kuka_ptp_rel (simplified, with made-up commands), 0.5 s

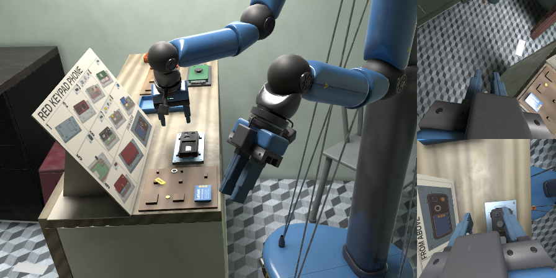R joints -27 29 65 -17 -107 121, 529 -52 74, -8 -35 -93, -99 12 4, 60. L joints 27 -5 119 0 -76 -5, 479 416 152, 54 28 -79, 39 -92 -6, 22. Torso joints 835. Base. Camera 608 967 592, -14 -85 -50, -98 20 -6

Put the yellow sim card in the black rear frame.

R: PTP_REL {A1 16.96, A2 -6.17, A3 18.62, A4 4.07, A5 -0.23, A6 -30.99}
L: PTP_REL {A1 -14.01, A2 0.39, A3 -6.40, A4 8.37, A5 9.41, A6 -18.95}
L: GRIP(22.1)
